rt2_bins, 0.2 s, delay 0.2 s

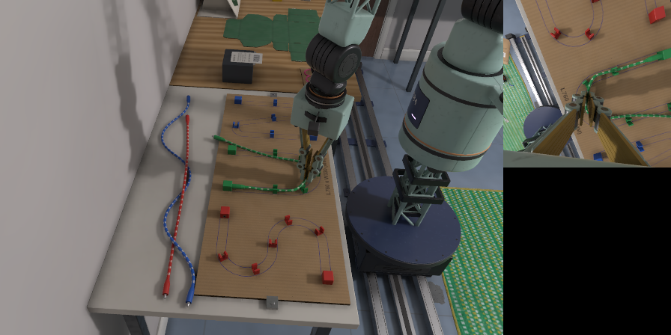R 526 366 40, 0 0 -100, 89 -45 0, 6. Camera 677 1102 757, 0 -72 -70, -100 -4 4

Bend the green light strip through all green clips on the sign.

0 125 133 128 128 127 84 255
